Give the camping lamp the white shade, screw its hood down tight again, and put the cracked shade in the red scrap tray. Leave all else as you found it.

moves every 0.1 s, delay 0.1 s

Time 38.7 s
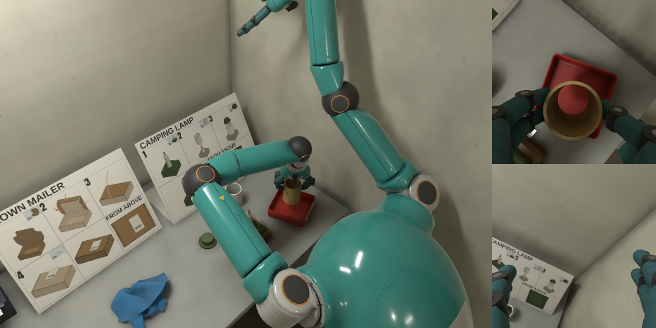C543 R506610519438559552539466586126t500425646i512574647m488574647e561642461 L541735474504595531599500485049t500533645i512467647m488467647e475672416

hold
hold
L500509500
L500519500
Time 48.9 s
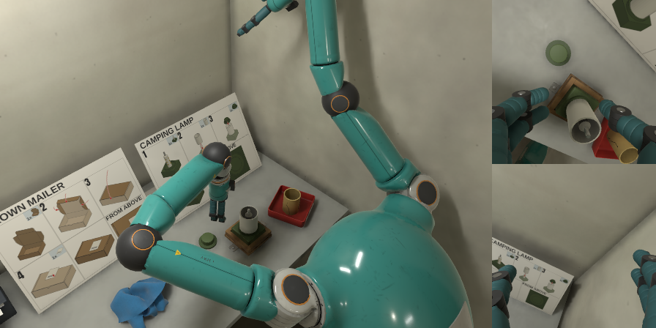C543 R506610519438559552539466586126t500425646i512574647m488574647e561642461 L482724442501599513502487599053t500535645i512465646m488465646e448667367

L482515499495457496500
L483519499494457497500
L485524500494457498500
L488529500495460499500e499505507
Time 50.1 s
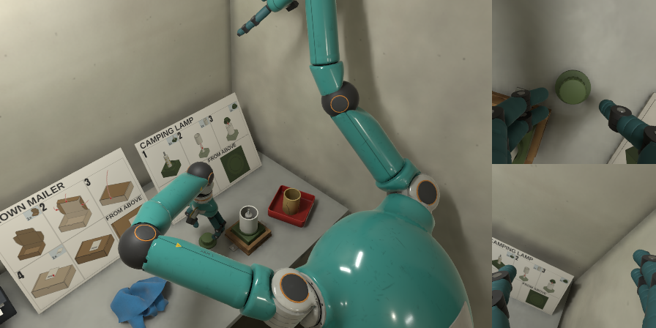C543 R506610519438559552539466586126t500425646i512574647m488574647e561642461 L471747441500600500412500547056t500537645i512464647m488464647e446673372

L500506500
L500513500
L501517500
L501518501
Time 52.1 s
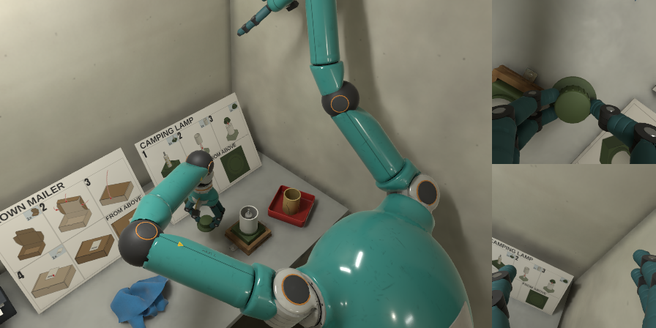C543 R506610519438559552539466586126t500425646i512574647m488574647e561642461 L471734441500600501402500518031t500525645i512476646m488476646e448668371

L528458506499466500500
L542473507500467500500e516477517
L550487508500470500500e519478522
L550497508500477500500
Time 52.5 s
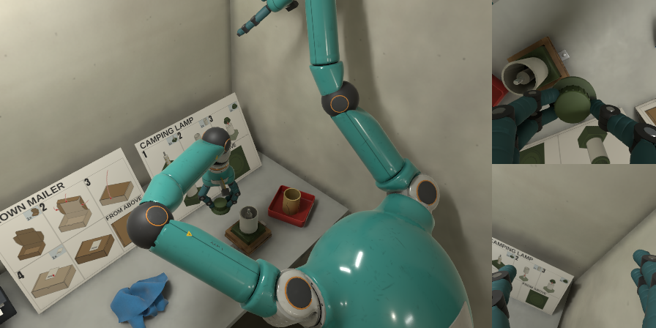C543 R506610519438559552539466586126t500425646i512574647m488574647e561642461 L486719443500600501405500469031t500525645i512476646m488476646e453658374

L546502508500484499500
L533506506500492499500
L519509504
L509507501
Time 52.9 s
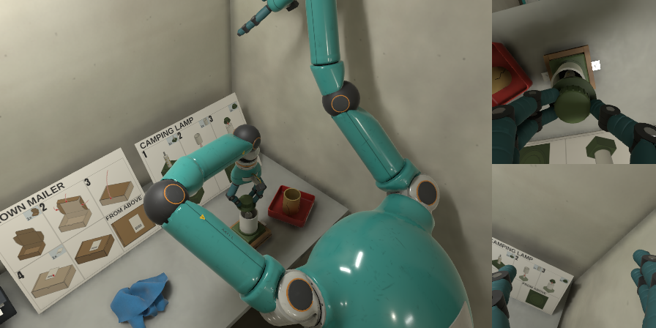C543 R506610519438559552539466586126t500425646i512574647m488574647e561642461 L503720446500600500413500451031t500525645i512476646m488476646e461653384

hold
hold
hold
L499501500
L499504499
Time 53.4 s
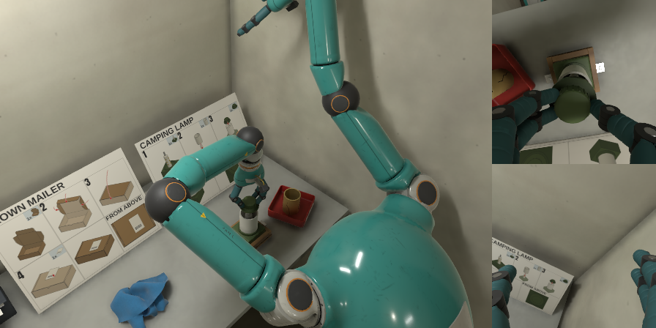C543 R506610519438559552539466586126t500425646i512574647m488574647e561642461 L504722446500600500413500451031t500525645i512476646m488476646e461654386

L499505499
L500505500
L500505500
L500506500
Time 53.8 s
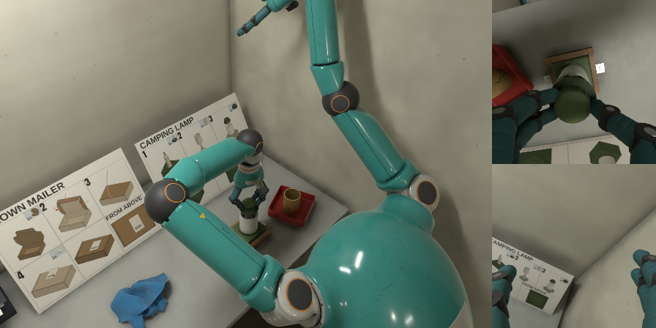C543 R506610519438559552539466586126t500425646i512574647m488574647e561642461 L504724446500600500413500451031t500525645i512476646m488476646e461654386

L500505500
L500505500
L500505500
L500505500
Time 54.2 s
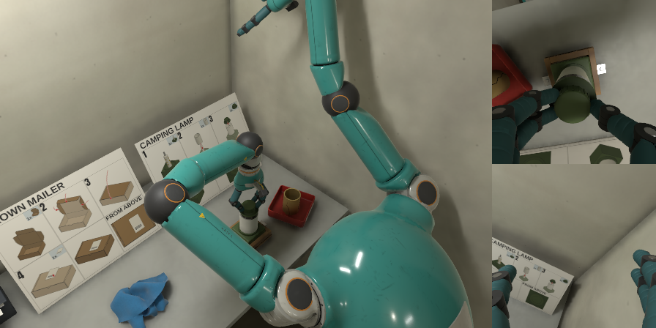C543 R506610519438559552539466586126t500425646i512574647m488574647e561642461 L504726446500600500413500451031t500525645i512476646m488476646e460655387

L500505500
L500505500
L500504500
hold
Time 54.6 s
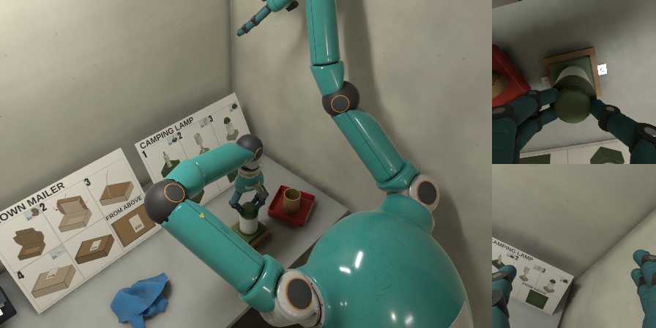C543 R506610519438559552539466586126t500425646i512574647m488574647e561642461 L504728446500600500413500451031t500525645i512476646m488476646e460656387

hold
L500502500500524500500
L500501500500549500500e495509502
L500501500500559500500
L500501500500560500500
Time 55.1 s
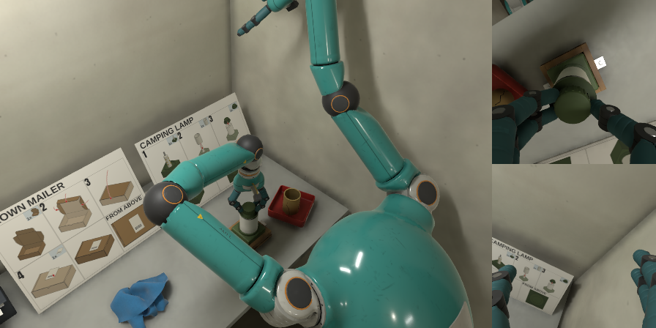C543 R506610519438559552539466586126t500425646i512574647m488574647e561642461 L504728446500600500400500494031t500525645i512476646m488476646e458659388

L501501500500560500500
L501501500500559500500e496511503
L501501500500559500500
L501500500500560500500
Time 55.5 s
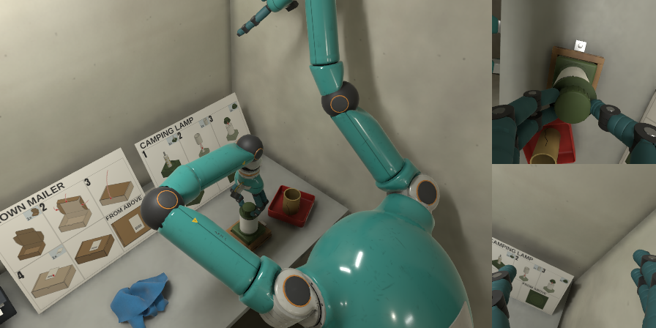C543 R506610519438559552539466586126t500425646i512574647m488574647e561642461 L504728447500600501425500566031t500525645i512476646m488476646e457663389

L501500500500560500500e497510503
L501500499500559500500
L501500499500559500500
L501500500500559500500e497509502
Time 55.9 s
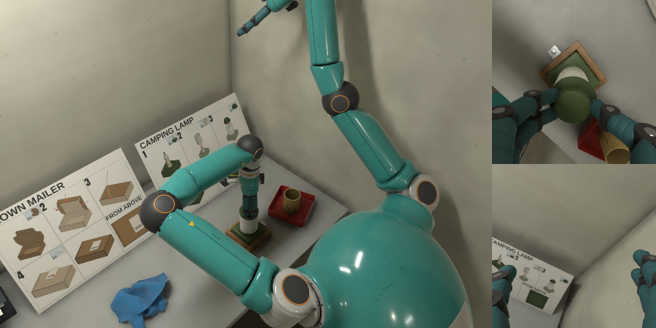C543 R506610519438559552539466586126t500425646i512574647m488574647e561642461 L504728447500600501516499599031t500525645i512476646m488476646e454669390

L500500500500559500500
L501500499500560501500
L501500499500560501500
L501500500500559500500e498508502
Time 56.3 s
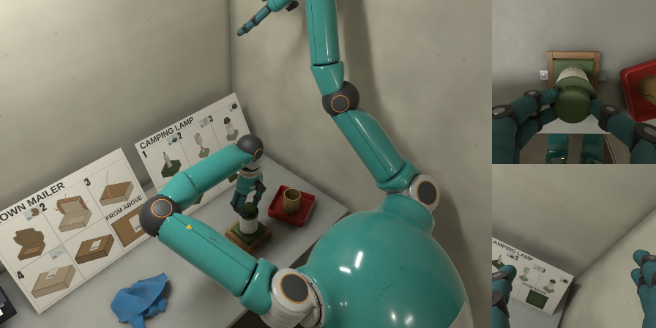C543 R506610519438559552539466586126t500425646i512574647m488574647e561642461 L504728446500600500587500550031t500525645i512476646m488476646e454674392

L500500500500559500500
L500500499500559500500
L500500499500559500500
L500500500500559500500e499507502
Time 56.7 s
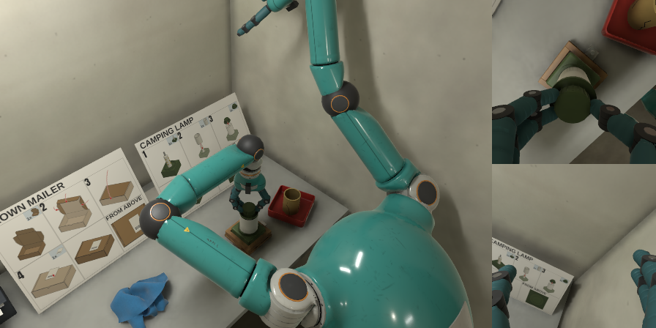C543 R506610519438559552539466586126t500425646i512574647m488574647e561642461 L504728446500600500597500475031t500525645i512476646m488476646e453677392

L500500500500559500500
L500500500500560500500
L500500500500560500500
L500500500500559500500t500489497i500508498m500508498e500507503
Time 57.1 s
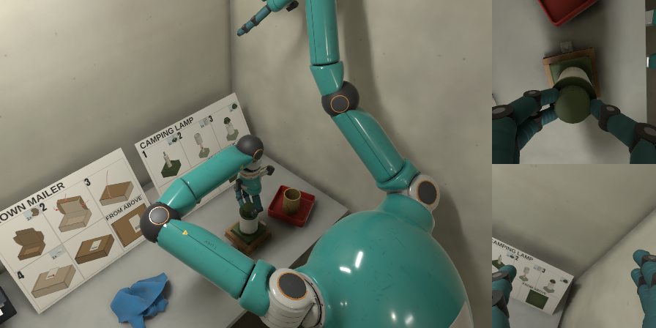C543 R506610519438559552539466586126t500425646i512574647m488574647e561642461 L504728446500600500540500409031t500525645i512476646m488476646e452681393

L500500500500559500500t500496499i500503499m500503499
L500500500500555500500t500501500i500499500m500499500
L500500500500535500500t500502500i500498500m500498500
Lt500503500i500497500m500497500
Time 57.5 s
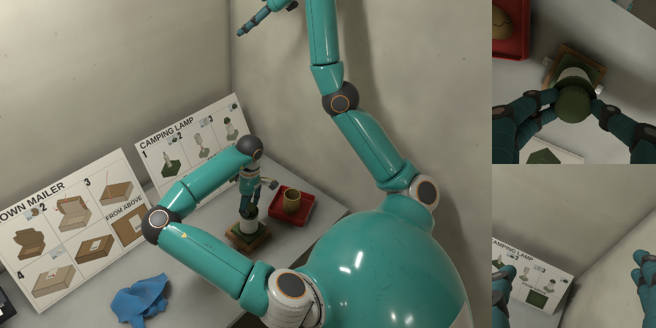C543 R506610519438559552539466586126t500425646i512574647m488574647e561642461 L504728446500600500457500410033t500526645i512475646m488475646e452685394

L501500500501502500500t500504500i500496500m500496500
Lt500505500i500495500m500495500
hold
L499500501499496500500
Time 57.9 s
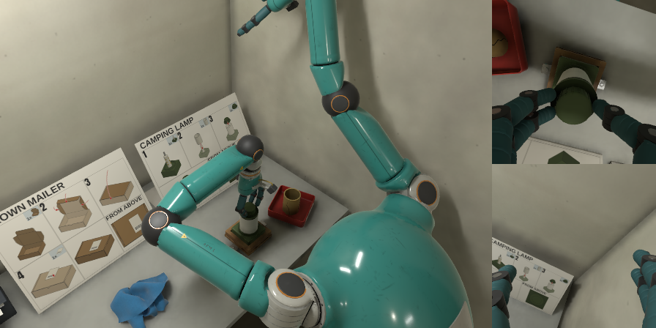C543 R506610519438559552539466586126t500425646i512574647m488574647e561642461 L504728446500600501447501415043t500531645i512470646m488470646e452686394

L500500500499475500500
L501500500500453500500e500490497
L500500500500443500500
L500500500500440500500
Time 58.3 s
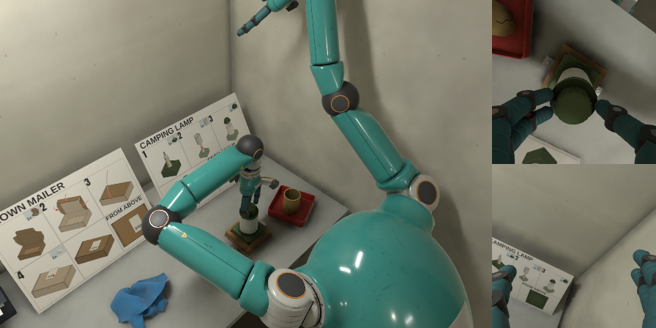C543 R506610519438559552539466586126t500425646i512574647m488574647e561642461 L504728446500600500492500400046t500532645i512469646m488469646e452683394

L500500500500440500500
L500500500500440500500e501490497
L500500500500440500500
L501500500500441500500e501488496
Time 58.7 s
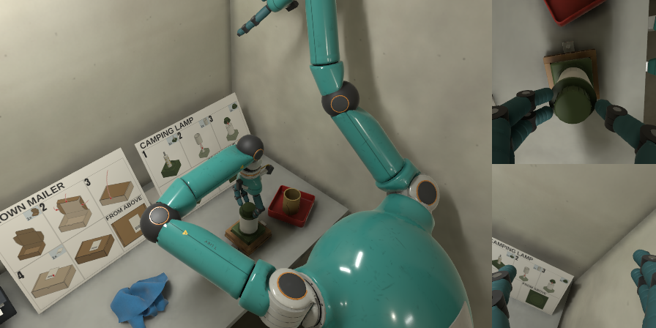C543 R506610519438559552539466586126t500425646i512574647m488574647e561642461 L504728446500600500573500432046t500532645i512469646m488469646e453679393

L501500500500441500500
L500499501500441500500
L499500501500440500500e502489497
L499500501500440500500
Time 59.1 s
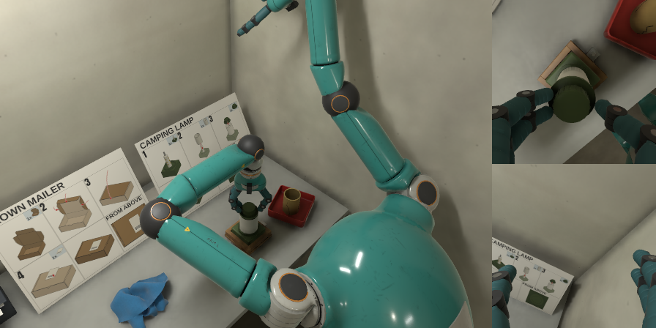C543 R506610519438559552539466586126t500425646i512574647m488574647e561642461 L505728446500600500600500502046t500532645i512469646m488469646e453676392

L500500500500440500500
L500500500500441500500
L500500500500441500500e503488497
L500500500500440500500
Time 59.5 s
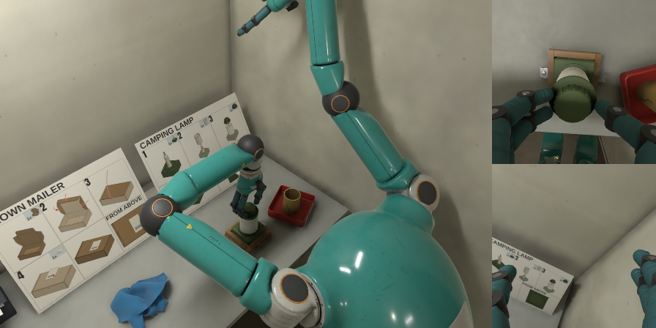C543 R506610519438559552539466586126t500425646i512574647m488574647e561642461 L504728446500600500560500580046t500532645i512469646m488469646e454672391

L500500500500440500500
L499500500500441500500e504488497
L499500500500440500500
L500499500500440500500
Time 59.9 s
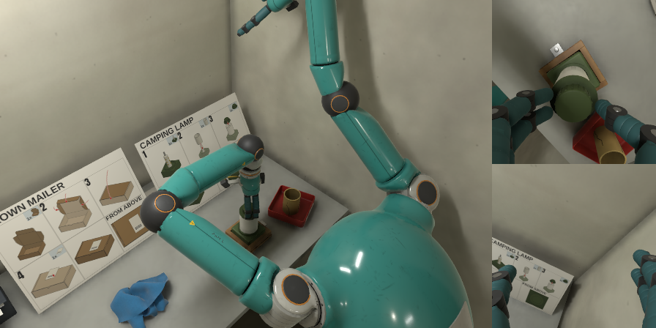C543 R506610519438559552539466586126t500425646i512574647m488574647e561642461 L504728447500600500465500594046t500532645i512469646m488469646e456665389

L500500500500440500500
L500500500500440500500t500496500i500504500m500504500e505487497
L500500499500440500500t500492500i500507500m500507500
L500499499500444500500t500496500i500503500m500503500
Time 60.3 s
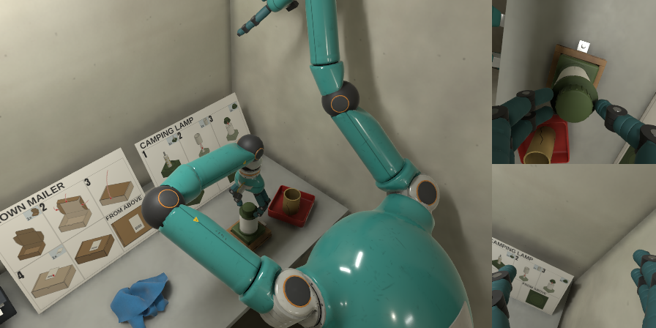C543 R506610519438559552539466586126t500425646i512574647m488574647e561642461 L504728447500600500405500530043t500531645i512471646m488470646e458660388

L500500500500466500500t500500501i500502500m500502500
L500500500500487500500t500502500i500504500m500504500
Lt500501500
Li500504500m500504500
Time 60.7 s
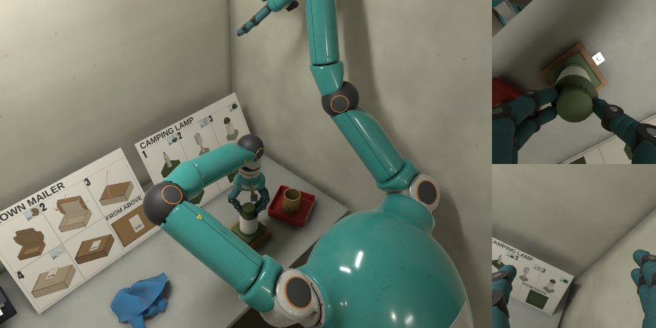C543 R506610519438559552539466586126t500425646i512574647m488574647e561642461 L504728446500600500401500488037t500529646i512475646m488475646e459659388

L500500500500505500500t500495499i500501500m500501500
L500500500500526500500t500489497i500505498m500505498e498503500
L500500500500547500500t500484495i500510497m500509497
L500500500500557500500i500511497m500510497
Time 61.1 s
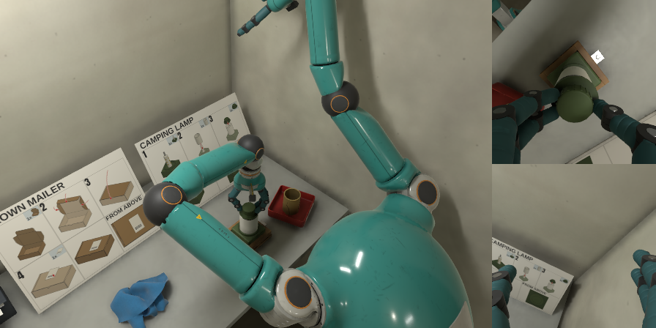C543 R506610519438559552539466586126t500425646i512574647m488574647e561642461 L504728446500600500401500514033t500527645i512476646m488477646e458660388

L500500501500560500500t500485496i500512497m500511497
L500500500500560500500t500486496e496510502
L501500500500560500500
L501500500500559500500
